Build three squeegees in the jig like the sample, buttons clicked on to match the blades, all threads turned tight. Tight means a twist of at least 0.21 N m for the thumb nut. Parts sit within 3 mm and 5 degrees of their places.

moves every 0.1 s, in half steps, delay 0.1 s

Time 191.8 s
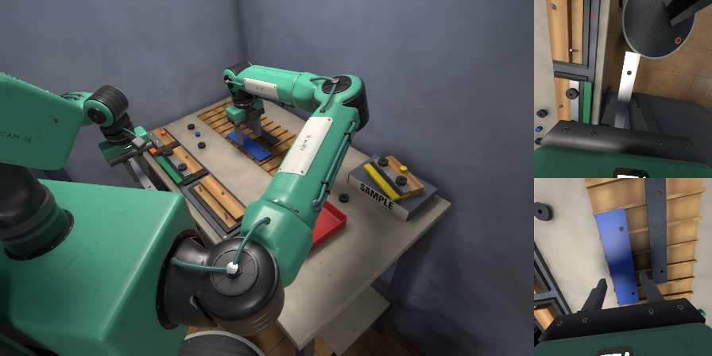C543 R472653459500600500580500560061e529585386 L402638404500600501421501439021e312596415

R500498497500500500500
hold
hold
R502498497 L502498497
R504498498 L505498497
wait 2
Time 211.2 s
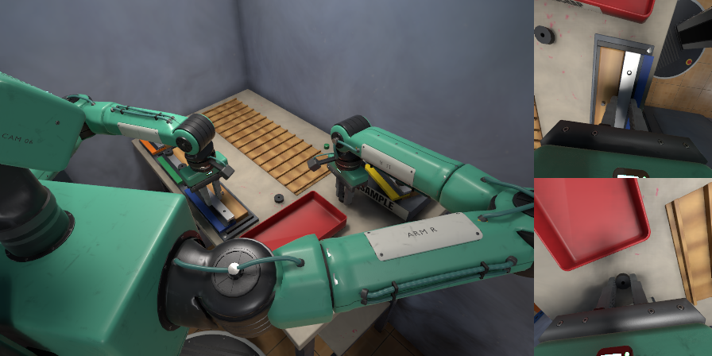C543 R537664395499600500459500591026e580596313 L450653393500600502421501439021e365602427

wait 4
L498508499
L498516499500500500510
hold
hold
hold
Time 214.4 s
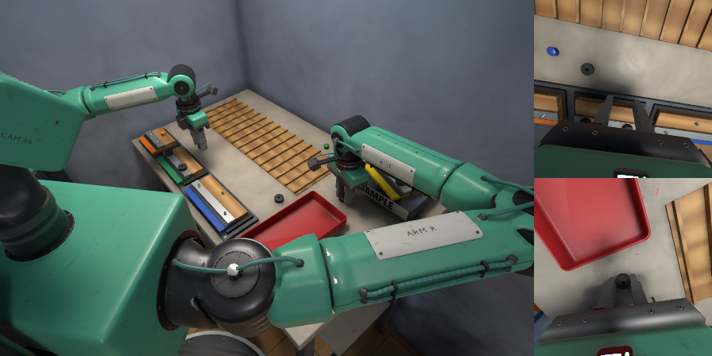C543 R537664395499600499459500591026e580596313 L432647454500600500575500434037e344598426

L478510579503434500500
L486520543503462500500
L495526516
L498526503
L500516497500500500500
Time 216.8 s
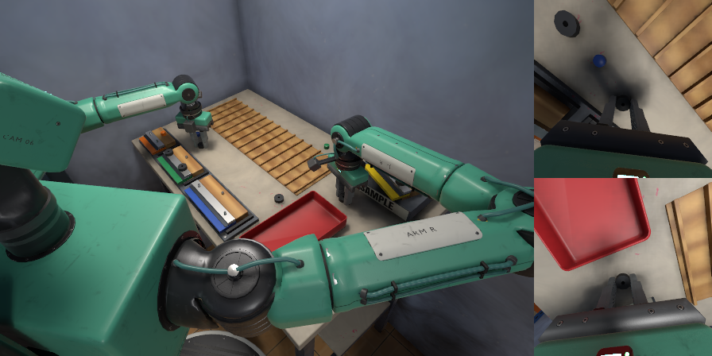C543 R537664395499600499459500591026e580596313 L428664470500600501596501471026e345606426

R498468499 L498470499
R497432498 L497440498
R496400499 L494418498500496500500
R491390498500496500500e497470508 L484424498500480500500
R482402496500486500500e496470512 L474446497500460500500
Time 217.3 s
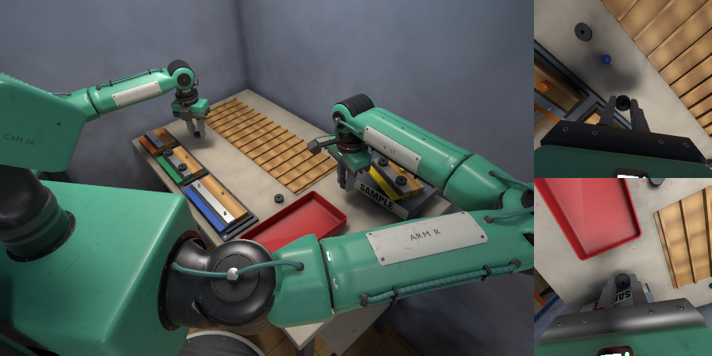C543 R537645395499600500458500591026e580592312 L426648469500600501597501478026e344600426

R452438493500460500500e495476522 L457470499500434500500e468484492
R419472487500434500500e493482535 L443486498500414500500e455492492
R392490481500412500500e490486551 L436492497500404500500e450496486
R379496478500400500500e485484564 L437492496500400500500e450500489
R373498476500396500500e479480575 L437490496500398500500e452500490
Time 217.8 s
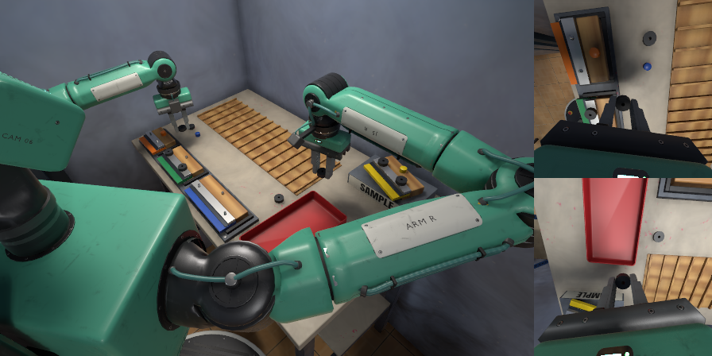C543 R518636392500600500416500554026e578587319 L414644469500600501589500545026e334597424

R373498476499394502500e473478586 L437492496500398500500e451500481
R374498479499394502500e461478597 L436490497500398500500e451500484
R374498479499394502500e453480604 L438490497500400500500e455498482
R372500478502394501500e445484607 L443492498500406500500e459498480
R375500477502396501500e433486610 L448492497500416500500
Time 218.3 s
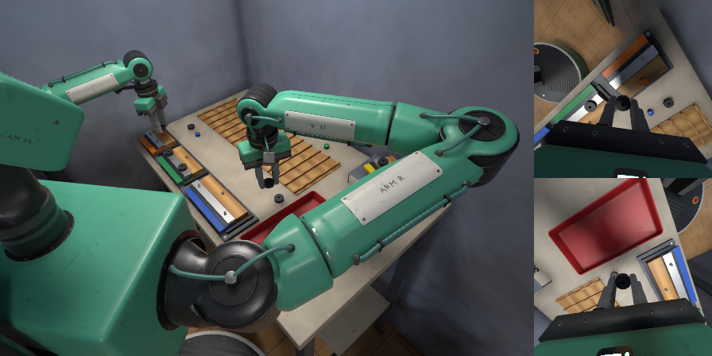C543 R481636385500600500414500449026e566580348 L396642469500600501507499600026e318596418

R382498478499402502500e425490607 L464494497500442500500
R395500481499412502500e425496594 L481496498500470500500
R427510486499440502500e446504565 L494496498500488500500
R462518490502468501500
R487522494502488501500
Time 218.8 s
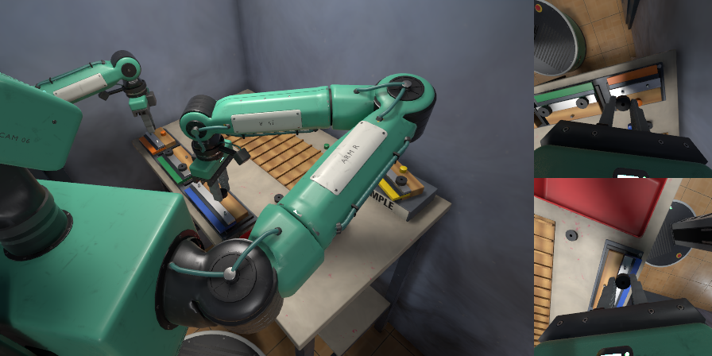C543 R458638381500600499464500407026e550579369 L390641468500600501478499597026e314596416

R497520498
R501512498
R501502498500500500500
hold
R501498498
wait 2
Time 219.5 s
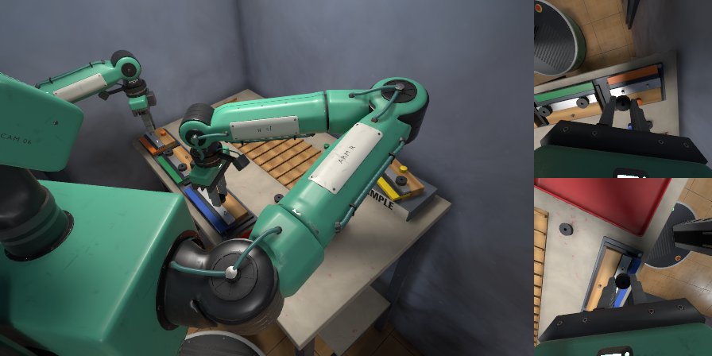C543 R457641380500600499466499406026e549581370 L390641468500600501478499598026e314596416

R501500498 L502498497
R504500498
L502498497
hold
hold
hold
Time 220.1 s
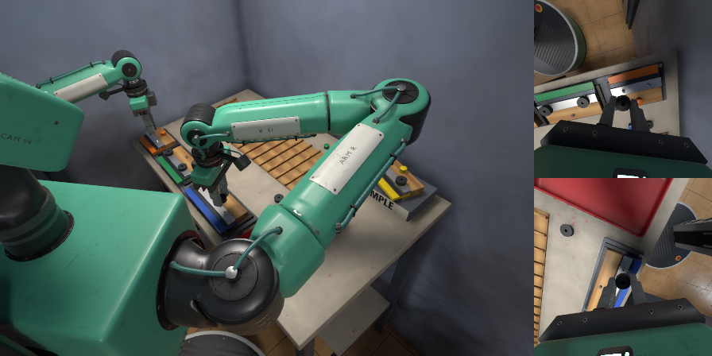C543 R458642381500600500466499406026e550581370 L391641468500600501478499598026e314596417

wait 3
R500512497 L501510498
R500524497 L500522500
R500532497 L500532500
R500534497 L498534499500498500500
R500528497 L500528497
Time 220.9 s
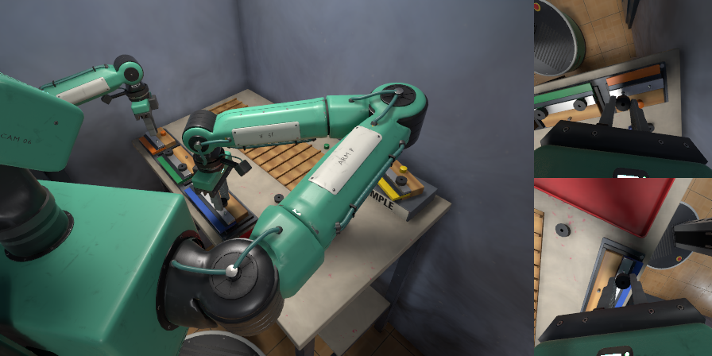C543 R458647380500600499466499406026e550585371 L391647469500600501478499597026e314599417

R501520498 L500518497
R501514498 L501514498
R500512497 L501512498
R500510497 L500510497
R501508498 L500508497
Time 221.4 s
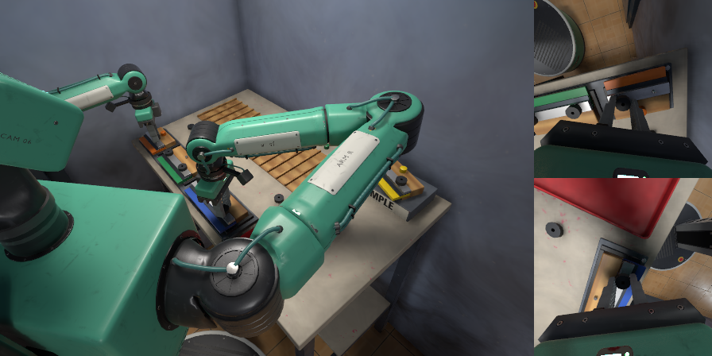C543 R458652380500600499466499406026e550588372 L391652469500600501477499597025e314601417

hold
R501504498500500500490
hold
hold
hold
hold
R501498498 L501498498500500500500
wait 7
R501502498500548500505 L500500497500548500505
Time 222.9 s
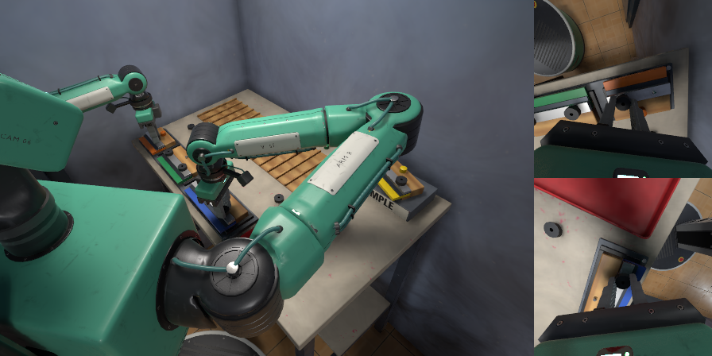C543 R458653380500600500466499406025e550588371 L391652469500600501477499597025e314602417

R501504498500598500500 L500504497500598500500
R501504498500616500500e497496500 L500504497500616500500e502502504
R501504498500618500500 L500504497500616500500
R501504498500618500500e501494498 L500504500500616500500
R501504498500618500500 L500504500500616500500
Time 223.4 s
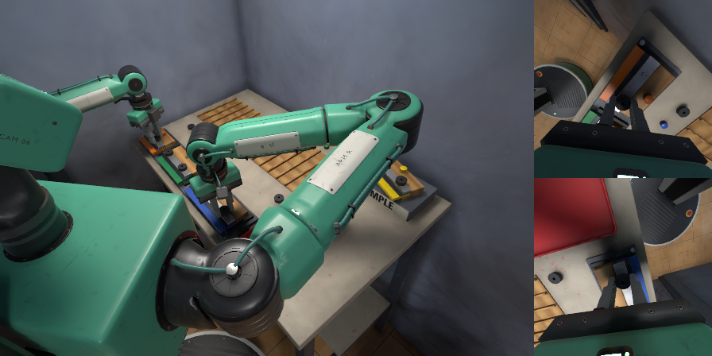C543 R458653380500600500409500459025e550587371 L391652468500600501554499584025e314602417

R501504498500618500500e501492498 L500504500500616500500e502498504
R501504498500618500500 L500504500500616500500
R500504497500618500500 L500504500500616500500
R500504497500618500500e500496500 L502504501500616500500e503500502
R500504497500618500500 L503504500500616500500
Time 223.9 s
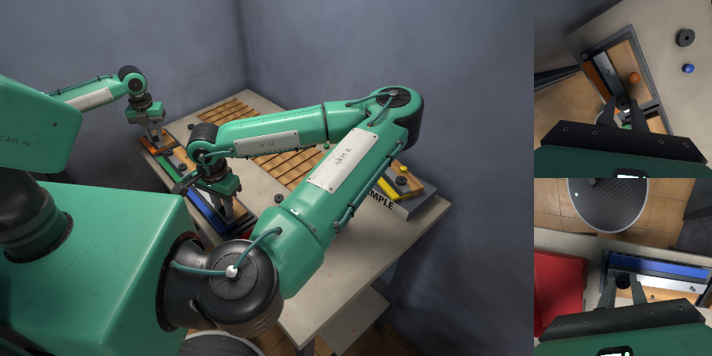C543 R458653380500600500429500571025e549585371 L391652468499600501598501480025e314601417

R501504498500618500500e501492498 L501504498500616500500
R500504500500618500500 L501504498500616500500
R498504499500618500500 L503504500500616500500e503498502
R498504499502618501500 L504504498498618499500
R500504500502618501500e498490499 L504504498500618500500
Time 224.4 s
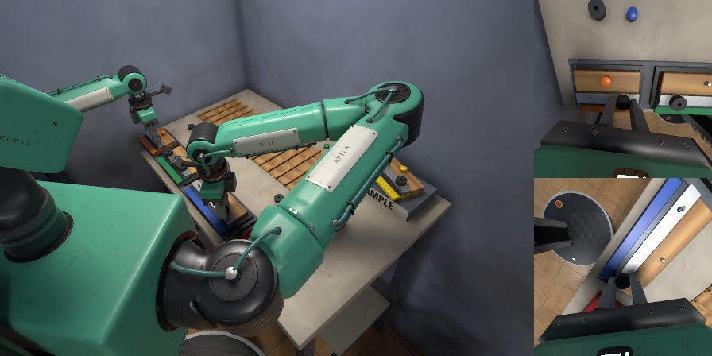C543 R458653380500600499531501595025e549583371 L390652469499600501528501404025e314601417

R500504500500618500500 L502504497500616500500
R500504500500618500500 L502504497498616499500
R500504500500618500500e497492500 L502504497498616499500e503500502
R500504500500618500500 L504504495500616500500
R500504500500618500500 L504504495500616500500
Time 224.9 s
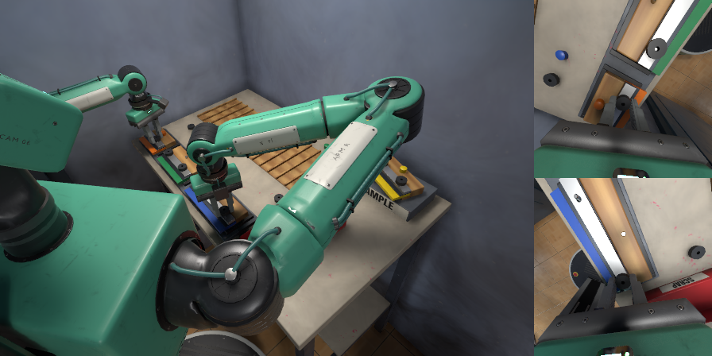C543 R458653380500600499596501527025e549580371 L390652469500600501435501424025e314601417

R501504498500618500500e498490499 L504504495498618499500e503502502
R501504498500620500500 L502504494499618502500
R500504500500620500500 L502504494500616500500
R501504498500618500500e494490501 L501504496497616500500e503502502
R501504498500602500510 L501504496499600502510
